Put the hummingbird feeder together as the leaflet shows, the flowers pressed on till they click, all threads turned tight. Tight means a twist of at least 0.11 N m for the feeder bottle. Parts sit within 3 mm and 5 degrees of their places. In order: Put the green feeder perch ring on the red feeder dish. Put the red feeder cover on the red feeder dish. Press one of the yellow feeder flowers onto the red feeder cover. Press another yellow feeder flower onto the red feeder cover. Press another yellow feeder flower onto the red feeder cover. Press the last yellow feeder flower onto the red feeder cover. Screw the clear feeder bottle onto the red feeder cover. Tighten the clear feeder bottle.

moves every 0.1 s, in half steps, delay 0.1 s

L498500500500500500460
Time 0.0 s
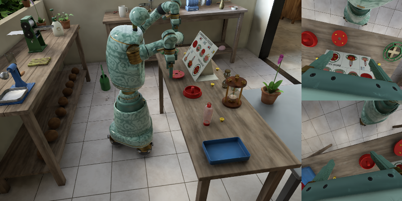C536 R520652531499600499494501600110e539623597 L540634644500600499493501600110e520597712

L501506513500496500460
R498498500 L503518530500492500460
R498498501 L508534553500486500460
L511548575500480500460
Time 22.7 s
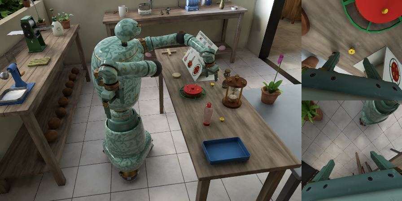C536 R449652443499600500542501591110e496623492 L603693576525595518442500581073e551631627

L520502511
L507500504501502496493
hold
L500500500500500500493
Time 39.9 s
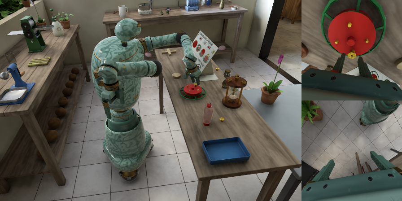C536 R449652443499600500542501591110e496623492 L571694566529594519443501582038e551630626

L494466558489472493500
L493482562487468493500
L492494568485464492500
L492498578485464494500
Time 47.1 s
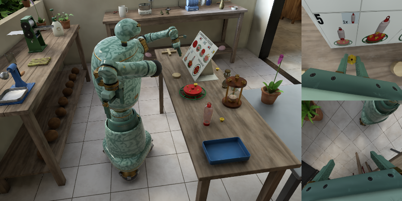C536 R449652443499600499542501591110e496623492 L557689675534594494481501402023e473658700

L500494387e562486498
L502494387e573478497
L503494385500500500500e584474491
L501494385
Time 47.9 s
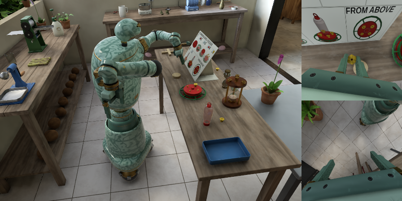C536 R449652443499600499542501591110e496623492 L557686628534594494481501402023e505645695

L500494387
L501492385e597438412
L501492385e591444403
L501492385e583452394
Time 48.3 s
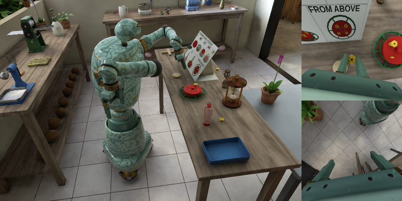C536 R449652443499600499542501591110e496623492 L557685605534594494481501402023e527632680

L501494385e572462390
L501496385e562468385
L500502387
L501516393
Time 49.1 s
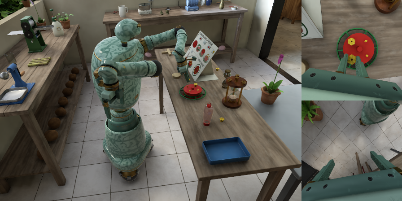C536 R449652443499600500542501591110e496623492 L557689564533594494481501402023e548625638

L500514502
hold
hold
hold
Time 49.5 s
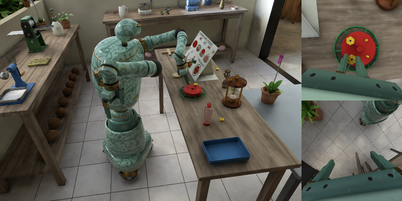C536 R449652443499600500542501591110e496623492 L557693563533594494481500402023e549627637

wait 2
L497506497
L495512495
L495516497
L496516499
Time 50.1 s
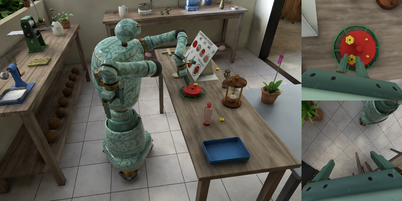C536 R449652443499600500542501591110e496623492 L557695563533594494481500402023e549628636

L498514500
L500512500
hold
hold
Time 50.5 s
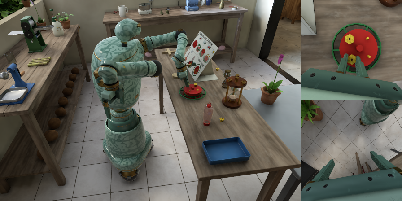C536 R449652443499600500542501591110e496623492 L556698562533594494481500402023e550629635

hold
L498508500
L500518500
L500522500
L500524502
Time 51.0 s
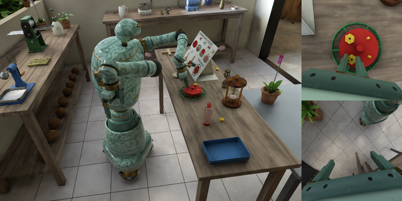C536 R449652443499600500542501591110e496623492 L556699562533594494481500402023e550630635

L500522502
L500518502
L500510502
L500500502
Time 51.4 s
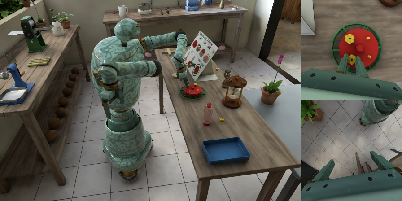C536 R449652443499600500542501591110e496623492 L556699562534594493481500402023e550630635

L500496502
L500490502
L498490500
hold
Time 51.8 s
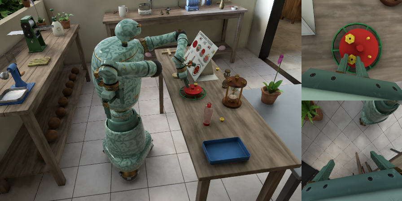C536 R449652443499600500542501591110e496623492 L557698563533594494481500402023e550630636

hold
hold
L500498502
hold
hold
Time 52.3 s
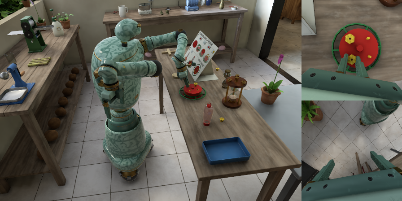C536 R449652443499600500542501591110e496623492 L556698563533594494481500402023e550630635

hold
L498504500
L498510500500500498515
hold
hold
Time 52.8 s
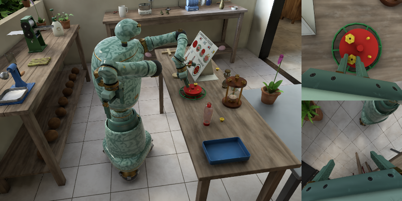C536 R449652443499600500542501591110e496623492 L556699563533594494481500402031e550630635

L500500500
L500498500
L500486502
L498472501
L498460500
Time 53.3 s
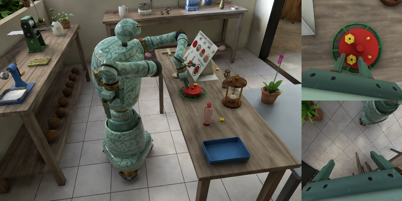C536 R449652443499600500542501591110e496623492 L557698563534594494481500402038e550630635

L498456500
L500460502
L500470502
L500482500
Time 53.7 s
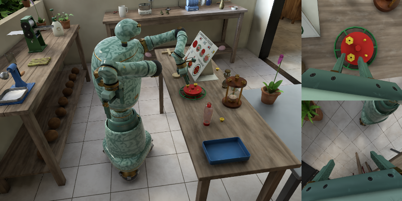C536 R449652443499600500542501591110e496623492 L556690563534594494481500402038e549625636

hold
hold
hold
R498496501 L498496501
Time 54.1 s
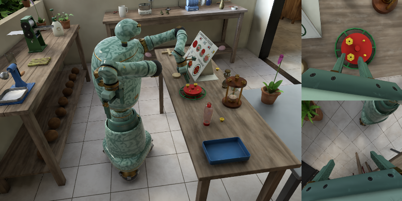C536 R449652443499600500542501591110e496623492 L557688562534594494481500402038e548624636

R498488501e496490501 L498488501e497490503
R498476501e493480504 L498476501e493484504
R496466501e490470508 L498464501498500500500e490476506
R496458501e487462509 L498456501e488468505
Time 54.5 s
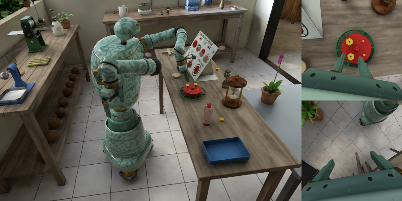C536 R449648443499600499542501591110e496621492 L556684563534594494481500402038e548622637

R498448501e486452509 L500446500e486462505
R500442502500500498500e485448511 L500442500e487458503
R498446501e486450509 L498444500e487456501
R498452500e488456507 L498452500e487458501
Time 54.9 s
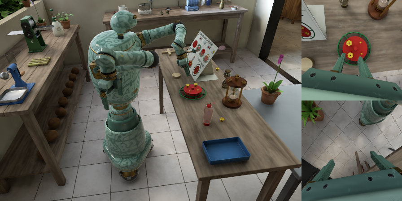C536 R448637443500600500542500591110e493611494 L556673563534594493481500402038e545615638

R500456500e490460508 L498458500e488460499
R500456500e489460510 L500454500e489460502
R498458500e490462508 L498458501e489462502
R498454500e490458508 L498454501e489458502
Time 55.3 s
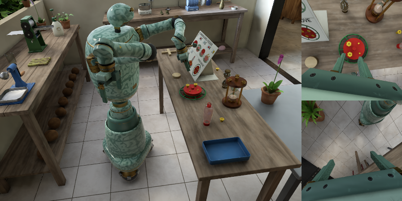C536 R448628443500600500542500591110e490602496 L556664563534594493481500402038e543606638

R500458500e490462508 L500458500e490462500
R500456500e490460508 L500456500e490460500
R500456500e490460508 L500456500e490460500
R500452500e490456508 L500452500e490456500
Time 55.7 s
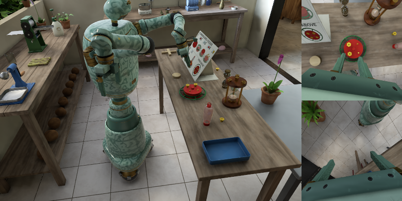C536 R448619443500600500542500591110e488594497 L556655563534594493481500402038e541598638

R500454502e492458508 L498454500e490456500
R500452500e492456506 L500454500e492456500
R500452500e492456506 L500454500e492458500
R500452500e492456506 L500452500e494458499
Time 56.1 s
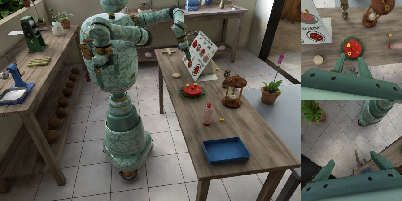C536 R449609443500600500542500591110e486584498 L556645563534594493481500402038e539589638

R500460500500500502500e495462505 L498460501e494466501
R500470500e497472505 L500470502e496468499
R500478500e497478503 L500478500e496476499
L500490500500500502500e499492498
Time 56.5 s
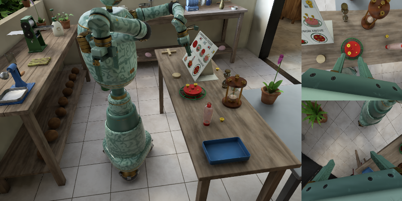C536 R449601443499600499542501591110e485576499 L557637563534594493481500402038e537581638

L500498500
L500498500500500500500
hold
hold
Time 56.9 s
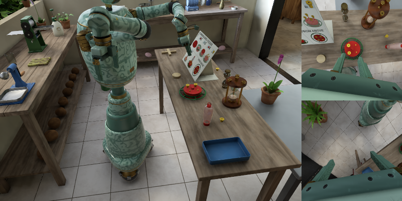C536 R449601443499600500542501591110e485575500 L557637563533594493481500402038e537580638

hold
R500498500 L500498500 B499502496
B498508487
B496515476
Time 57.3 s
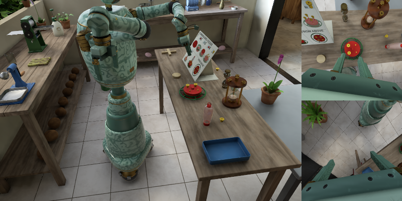C536 R448601443499600500542501591110e484575500 L556637562534594493480500402038e537580638

B494522465
B493529456
B492535446
B491539439
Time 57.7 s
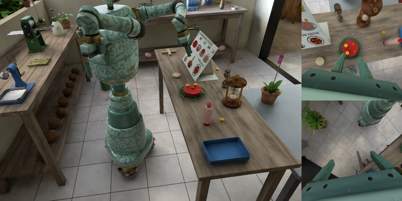C536 R435601452499600500552501585110e478575503 L556637558533594490470500405038e544580636

B490543432
B490547426
B490550422
B489552420
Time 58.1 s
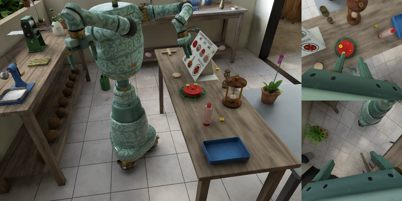C536 R414601471499600500568501573110e467575512 L554637551530594483451500413038e557580630

B489552420
B489552419
B490550422
B490547427
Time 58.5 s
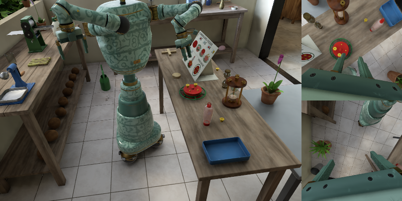C536 R395601498499600500583501555110e457575526 L550637543525594477432500426038e572580619

B491544432
B491539438
B492533447
B493529455
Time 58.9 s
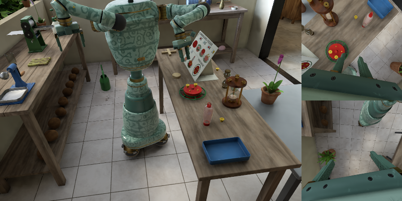C536 R385601523499600500592501539110e450575539 L546637538520594472420500441038e581580608

B494523465
B496515476
B498508487
hold
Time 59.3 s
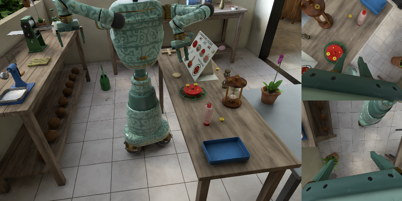C536 R382601535499600500595501530110e448575546 L543637536517594470414500448038e586580601

hold
hold
hold
hold
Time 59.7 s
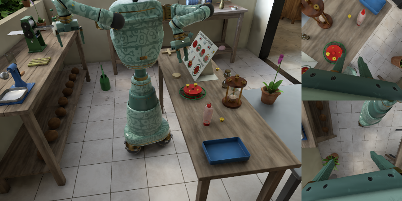C536 R382601535499600500595501530110e448575547 L543637535518594471414500448038e586580600

hold
hold
L520498513502506500500
L543498527502514500500
L570496543504524501500
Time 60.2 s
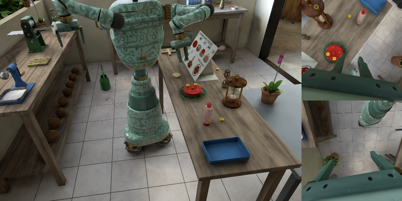C536 R382601535499600501595501530110e448575547 L544637536517594471414500450038e587580602

L586494553504530501500
L593494559504534501500
L594496562504534501500
L595496560504534501500
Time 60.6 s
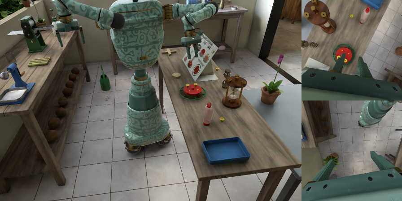C536 R382601535499600500595501530110e448575547 L561636546510595470405500468038e599581620

L595496560504534501500
L595494560502534500500
L595494560502534500500
L595494560502534500500
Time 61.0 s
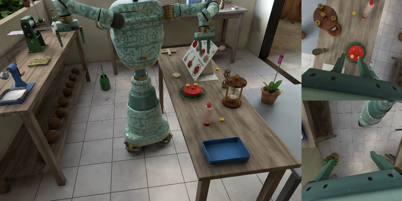C536 R382601535499600500595501530110e448575547 L580635558502595470400500492038e605584642

L595496560500534500500
L595494560500536502500
L593494559500536502500
L593496559498534500500
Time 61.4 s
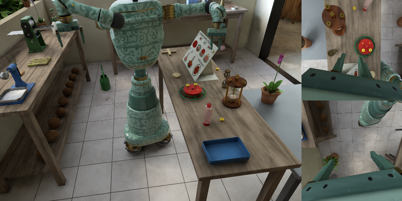C536 R382601535499600500595501530110e448575547 L601634570494595470401499517038e606587658

L590498561496534499500
L585506568496536501500
L578516576496538501500
L564530583496540499500
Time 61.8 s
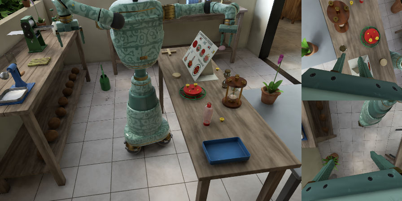C536 R382601535499600500595501530110e448575547 L620634583486594470408499540038e604590667

L549542588499538498500
L533554592500536498500
Re500500498 L521560593502536499500e486518542
L513566593502534499500e482516541
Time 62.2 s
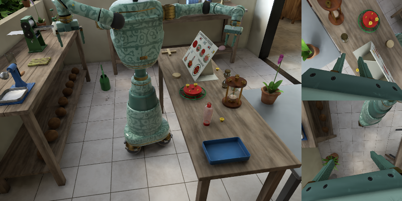C536 R382601535499600500595501530110e448575547 L631642601479594474423500563038e602592675

L507570592500532500500e482516539
L504574587500534500500
L501580581500532500500
L498580567500526500500
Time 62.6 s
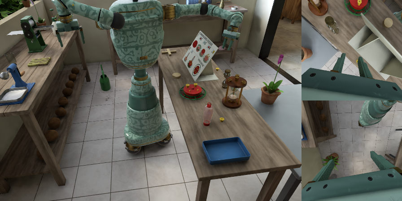C536 R382601535499600500595501530110e448575547 L633657620473594480440500580038e599595683

L497578555500516502500
L496576542500508500500e498512501
L496576536
L493578527
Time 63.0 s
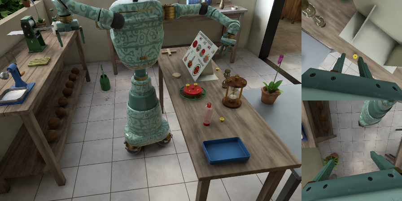C536 R382601535499600500595501530110e448575547 L633674632470594484451500587038e598596685

L493576521500500500500e512494474
L492564515e513492470
L493548511e512494474
L496528507e509496481
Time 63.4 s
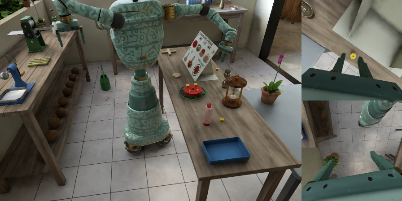C536 R382601535499600500595501530110e448575547 L632689637470594484452499588038e600596680

L497512503
L500502500
hold
L500500500
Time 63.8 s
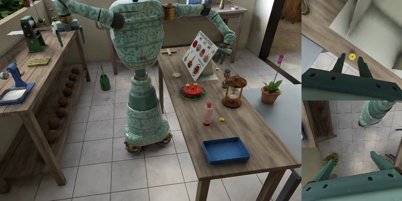C536 R382601535499600500595501530110e448575547 L631693638470594484452500587038e601595678

hold
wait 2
L497518505
L494540509
L494556507
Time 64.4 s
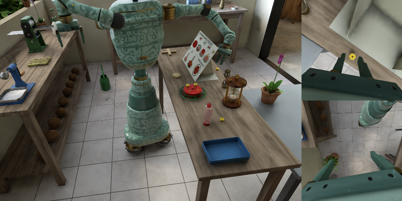C536 R382601535499600500595501530110e448575547 L631695638470594484451500587038e602596677

L497560503
L500550502e507524452
L500534502498500500500
L499518504
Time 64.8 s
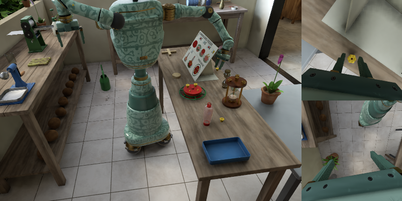C536 R382601535499600500595501530110e448575547 L630706639470594484452499588038e604599666

hold
hold
L498498500500500500462
hold
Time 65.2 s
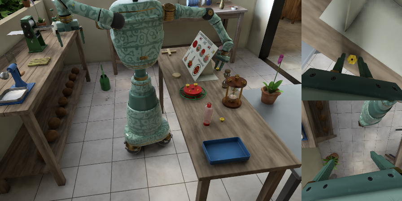C536 R382601535499600500595501530110e448575547 L630709639470594483452500588038e604600665

hold
hold
hold
hold
L500480500
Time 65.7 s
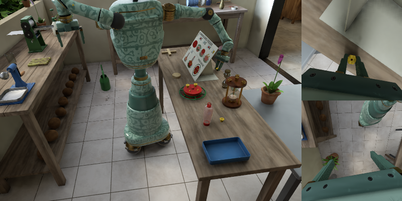C536 R382601535499600500595501530110e448575547 L630708639470594483452500588023e604600665

L500456500
L501426494
L503406488
L504396476502500500500
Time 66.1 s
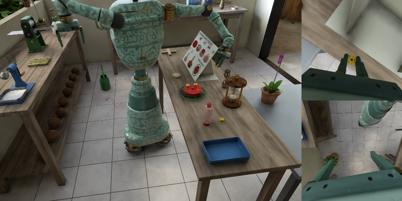C536 R382601535499600500595501530110e448575547 L630698638470594483452501588023e603596672

L503398462
L503406445502506500500
L504414431500512500500
L503426417500516502500
